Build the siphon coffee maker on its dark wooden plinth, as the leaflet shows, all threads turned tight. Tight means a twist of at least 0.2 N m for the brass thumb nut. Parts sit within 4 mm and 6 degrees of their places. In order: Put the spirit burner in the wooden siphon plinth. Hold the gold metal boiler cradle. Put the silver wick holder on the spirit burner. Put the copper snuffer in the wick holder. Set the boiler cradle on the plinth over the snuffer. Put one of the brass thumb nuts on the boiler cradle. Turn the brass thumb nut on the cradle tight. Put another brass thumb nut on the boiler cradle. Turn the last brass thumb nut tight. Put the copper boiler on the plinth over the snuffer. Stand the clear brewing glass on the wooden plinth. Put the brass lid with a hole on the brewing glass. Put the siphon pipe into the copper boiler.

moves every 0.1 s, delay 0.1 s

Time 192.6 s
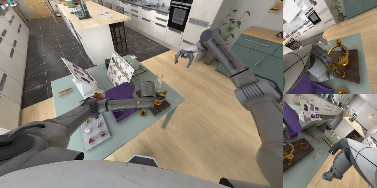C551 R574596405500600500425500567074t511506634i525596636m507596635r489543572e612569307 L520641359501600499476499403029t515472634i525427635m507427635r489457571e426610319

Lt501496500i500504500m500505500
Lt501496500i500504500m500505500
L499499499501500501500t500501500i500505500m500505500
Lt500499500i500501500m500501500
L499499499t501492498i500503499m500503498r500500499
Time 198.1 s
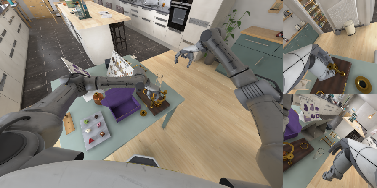C551 R574596405500600500425500567074t511506634i525596636m507596635r489543572e612569307 L521641358498600501402498519019t516467634i525433635m506433635r489457565e414581334

L501498500498557499500t501482494r500499497
L501497499498558499500t501483494r500499498
L501497498499558500500t501483494r500499498
L501498498500558501500t500485496i498508498m500508497r500499499
L501498498500557501500t500494499i499503499m500503499
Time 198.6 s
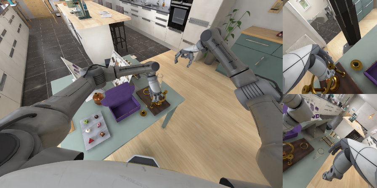C551 R574596405500600500425500567074t511506634i525596636m507596635r489543572e612569307 L521641358501600500467500594019t516467633i526433635m506433635r489455561e439574340

L501497498500556501500t500499500i500499500m500499500r500501501e560484498
L500498498500539501500t500500499e542482499
L500498498t500500499i500499500m500499500
L499499498500485501500m500499500e498497502
L498499499500459501500t500501500i500498500m500497500
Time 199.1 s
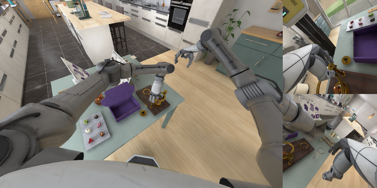C551 R574596405500600500425500567074t511506634i525596636m507596635r489543572e611569307 L521641358500600500529500596023t515470633i526430635m506431635r489455562e459568341

L497499500500446500500t499505500i500494500m500493500r500500502
L497499499500443500500t499507501i500493500m500493500r500501506
L498498499500442500500r500501506
L499498499500442499500t500501500i500498500r500501506
L499499500501444498500r500500504
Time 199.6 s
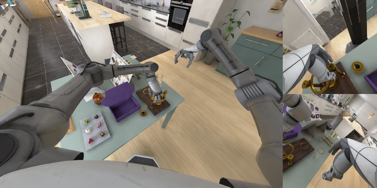C551 R574596405500600500425500567074t511506634i525596636m507596635r489543572e612569307 L521641358498600500436499577037t514476634i526423635m506424635r489457567e437571341

L498500499501446499500
L498500498501448499500e462513487
L500499497501450498500r500500501e470539477
L500498497501450498500e481555471
L499499498501446498500
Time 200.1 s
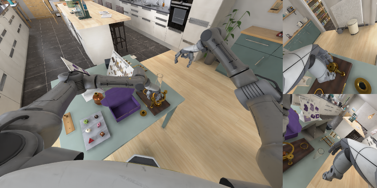C551 R574596405500600500425500567074t511506634i525596636m507596635r489543572e612569307 L521641358498600499400498493036t514475634i526423635m506423635r489457571e414578335

L500499499502443499500
L500499499502442500500
L500499499502442500500t500499500i500503500m500503500
L500500498502443501500t501496501i500505500m500505500
L500499498502451501500i500505500m500505500
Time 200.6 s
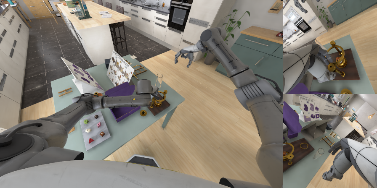C551 R574596405500600500425500567074t511506634i525596636m507596635r489543572e612569307 L521641359500600498455499411034t515474634i526425636m506425635r489457571e421605321

L500499498502472501500t501496500i500505500m500505500
Lt501495500i500505500m500505500
Lt501495500i500506500m500505500
Lt500499500i500506500m500505500
L499499499t500497499i499502499m500501499
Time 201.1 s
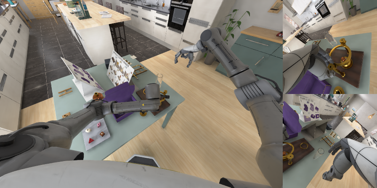C551 R574596405500600500425500567074t511506634i525596636m507596635r489543572e612569307 L521641358500600500488500401021t515469635i526432636m506432636r489457571e433613317

L499499499500501500500t501489497i498504498m500504498r500500498
L499499499500518500500t502481494i498507497m500507496r500500497e481488508
L499499500500541500500t502479493i499510497m500509496r500500497
L499499500500554500500t502480493r500500497
L499498500499558499500t502480494r500500497
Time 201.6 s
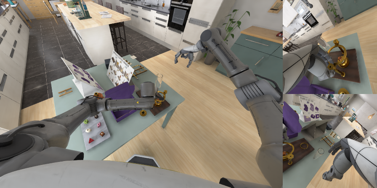C551 R574596405500600500425500567074t511506634i525596636m507596635r489543572e612569308 L521641359498600500452499412019t516468634i526433635m507433635r489457568e425609320

L500498500499558499500t502480494r500500497
L500499500499557498500t502480494i498509497r500499497
L500498500498555498500t502480494r500499497
L499498500498553499500t502480494r500499497
L500498500499553499500t502480494r500499497
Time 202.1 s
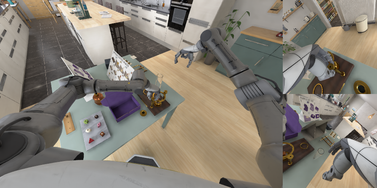C551 R574596405500600500425500567074t511506634i525596636m507596635r489543572e612569307 L521641358498600500400498497018t516467634i526433635m507433635r489456563e413584332

L500498500499553499500t501480494
L501498499498555499500t501481494r500499499
L501498499498557500500t501481494r500499499
L501498499499558500500t501481494
L501498498499558500500t501481494i498510497
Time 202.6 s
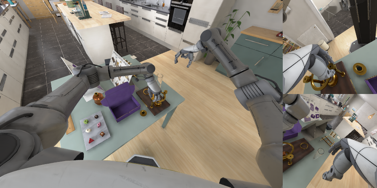C551 R574596405500600500425500567074t511506634i525596636m507596635r489543572e612569307 L521641358500600500443500582018t516467634i526433635m507432635r489454560e432573341

L501498498499557500500t500491498i499505499m500505499
L501498497500557501500t500501500i500501500m500501500e562490497
L500498497500545501500i500499500m500499500
L500498498500524501500
L499499498500495501500t500499500i500499500m500498500
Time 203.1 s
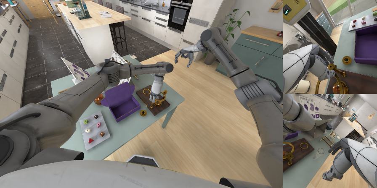C551 R574596405500600500425500567074t511506634i525596636m507596635r489543572e611569307 L521641358501600499529501596022t515469634i527431636m507432635r489454560e458569341

L499499499501468501500t500500499
L498499499501452501500t499504500i500495500m500495500r500501501e463506503
L498499499500447500500t499507500i499492500m500493500r500502505
L498499499500446499500t499506500r500503507e446507499
L498499499500445499500t500502500i499497500r500502507
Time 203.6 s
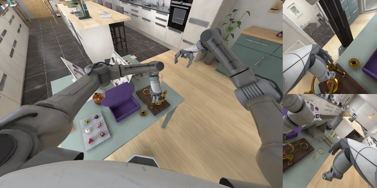C551 R574596405500600500425500567074t511506634i525596636m507596635r489543572e612569307 L521641358499600500464499593034t514474634i526424636m507425635r489456563e446571341

L499498500500445499500r500500506
L498499499501445499500i500501500
L498500499501446499500
L499499498501448498500r500500501e464524482
L500499497501448497500e474542476
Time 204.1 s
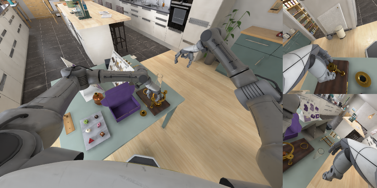C551 R574596405500600500425500567074t511506634i525596636m507596635r489543572e612569307 L521641359497600500402497521036t514475634i526423636m507424635r489456571e419573338

L500499497501447498500
L500499498501446499500
L501499498502446499500
L501499499502446500500
L500499498502445500500
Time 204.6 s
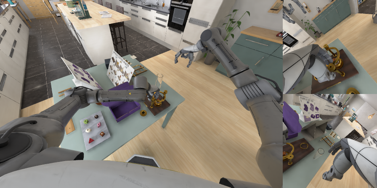C551 R574596405500600500425500567074t511506634i525596636m507596635r489543572e612569307 L521641359500600498427499432036t514475634i526424636m507424635r489456571e414596326

L500499498502445501500t500497500i500504500m500503500
L500499498502446501500t501495500i500506500m500505500
L500499498501456502500i500506500m500505500
L500499498501476502500t501496500i500506500m500505500
Lt501496500i500506500m500505500
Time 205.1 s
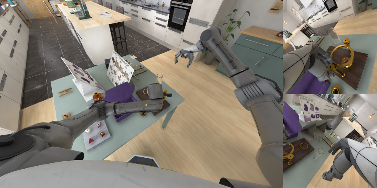C551 R574596405500600500425500567074t511506634i525596636m507596635r489543572e611569307 L521641359501600499506499400026t515471634i526430636m507429635r489456571e437614316

Li500507500m500505500
Li500503499m500502499
Lt501490497i499506497m500504497r500500498
L499500499500502500500t502482494i498509496m500507496r500500497
L499499499500520500500t502480494i498510497m499509497r500500497e478490508
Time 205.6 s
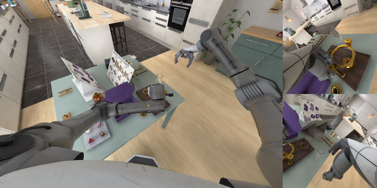C551 R574596405500600500425500567074t511506634i525596636m507596635r489543572e612569307 L521641358499600500508500400021t515469634i526433635m507432635r489456570e440615315

L499499500500540500500t502481494i498510497r500500497
L498499500500551499500t502481494m500509497r500500497e448473517
L498499500499554499500t502481494r500500497
L499499500499555499500t501481494r500499497
L499499500499555498500t501481494r500499497
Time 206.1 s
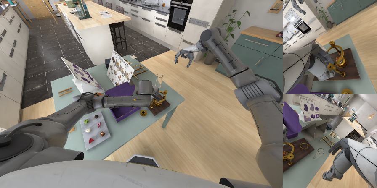C551 R574596405500600500425500567074t511506634i525596636m507596635r489543572e612569308 L521641359498600500436499423019t516468634i526434635m507433635r489456565e422605322

L499499500499554498500t501481494m500507497r500499497
L499498500499553498500t501481494r500499497
L499499500498553499500t501481494
L500499501498552499500t501481494r500499499
L500498501499552499500t501481494r500499499
